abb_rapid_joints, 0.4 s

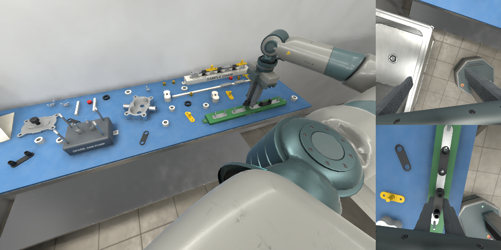R joints 99 110 -96 117 -92 93 -58, 292 -648 61, 0 0 -100, -90 43 0, 22. L joints -9 120 23 108 122 -91 27, 451 474 307, 0 0 -100, 0 -100 0, 128. Torso joints 688. Base. Head -44 49. Camera 108 -55 529, 46 -45 -76, -70 -72 0
T_ROB_R: MoveAbsJ [98.8,110.4,-96.0,116.9,-91.9,93.4,-57.8], vmax, fine, tool0;
T_ROB_R: g_MoveTo 21.8;
T_ROB_L: MoveAbsJ [-9.5,120.2,23.1,108.0,122.0,-91.2,27.2], vmax, fine, tool0;
T_ROB_L: g_MoveTo 128.0;
Set_torso [687.9];
Set_base [0.0,0.0,0.0];
Set_head [-44.3,49.4];

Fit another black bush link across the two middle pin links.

T_ROB_R: MoveAbsJ [98.1,110.5,-97.6,116.9,-92.7,91.3,-57.7], vmax, fine, tool0;
T_ROB_R: g_MoveTo 0.0;
Set_base [0.1,-0.2,0.0];
Set_head [-44.1,49.4];
